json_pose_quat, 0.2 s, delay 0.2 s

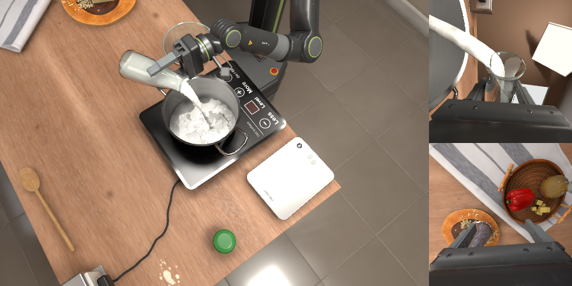R 724 -355 184, 0 0 -100, 0 -100 0, 110. L 657 385 254, 100 -1 -10, 10 0 100, 61. Camera 784 802 907, -21 -28 -94, -82 57 1
{"right": {"position": [0.724, -0.355, 0.184], "rotation": [0.001, 1.000, 0.000, -0.001], "gripper": 0.110}, "left": {"position": [0.657, 0.385, 0.254], "rotation": [0.479, 0.525, 0.523, 0.471], "gripper": 0.061}}

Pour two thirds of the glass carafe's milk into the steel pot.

{"right": {"rotation": [0.001, 1.000, 0.000, 0.000]}, "left": {"position": [0.656, 0.386, 0.257], "rotation": [0.495, 0.510, 0.527, 0.466], "gripper": 0.052}}
